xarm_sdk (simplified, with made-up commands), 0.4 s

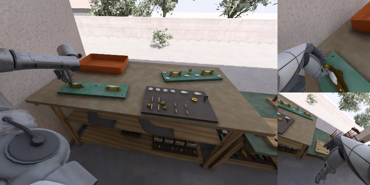R 501 -450 254, 0 0 -100, 100 0 0, 104, tips 9 -10 133, 25 112 135, 7 113 135, -11 113 131. L 453 785 68, 1 0 -100, 21 -98 0, 22, tips 15 -32 135, 25 -69 135, 7 -69 136, -11 -44 71. Base. Head 29 39. Camera 128 43 483, 68 38 -63, 49 -87 0
right.set_servo_cartesian([501.4, -450.4, 254.5, -179.9, 0.0, 90.0])
right.set_gripper_position(850)
right.move_thumb(8.8, -10.0, 133.1)
right.move_index(24.9, 112.2, 134.9)
right.move_middle(6.5, 112.7, 135.3)
right.move_ring(-11.4, 113.1, 131.3)
left.set_servo_cartesian([452.7, 784.7, 68.2, 179.9, -0.6, 12.0])
left.set_gripper_position(177)
left.move_thumb(15.4, -31.5, 134.5)
left.move_index(25.4, -69.3, 135.2)
left.move_middle(7.1, -69.3, 135.5)
left.move_ring(-11.1, -43.6, 70.8)
base.move(0.0, 0.0, 0.0)
head.move(29.4, 38.6)

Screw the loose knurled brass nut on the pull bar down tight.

right.set_servo_cartesian([501.2, -450.4, 254.6, -179.9, -0.1, 89.9])
left.set_servo_cartesian([451.8, 783.4, 66.6, 180.3, 0.1, 32.8])
left.set_gripper_position(176)
left.move_thumb(15.3, -32.0, 134.4)
left.move_index(25.4, -69.2, 135.2)
left.move_ring(-11.2, -43.6, 70.5)
head.move(29.3, 38.7)
